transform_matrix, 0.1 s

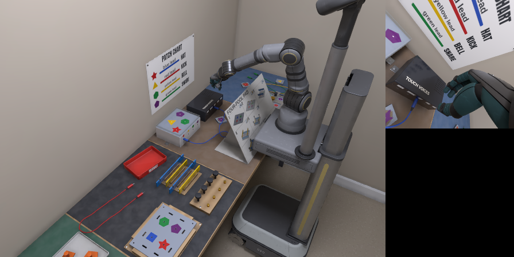R 481 -4 216, -5 -29 -96, 95 -31 5, 21, tips 13 23 105, 20 56 105, 5 56 105. Base. Camera -159 1238 1093, 41 -64 -64, -84 -54 -1
matrix: 0.311 0.949 -0.047 0.481 0.906 -0.311 -0.288 -0.004 -0.288 0.047 -0.956 0.216; gripper: 0.021; thumb: 0.013 0.023 0.105; index: 0.020 0.056 0.105; middle: 0.005 0.056 0.105
base: 0.000 0.000 0.000

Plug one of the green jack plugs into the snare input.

matrix: 0.614 0.787 0.057 0.487 0.772 -0.584 -0.252 -0.057 -0.165 0.199 -0.966 0.190; thumb: 0.013 0.022 0.105
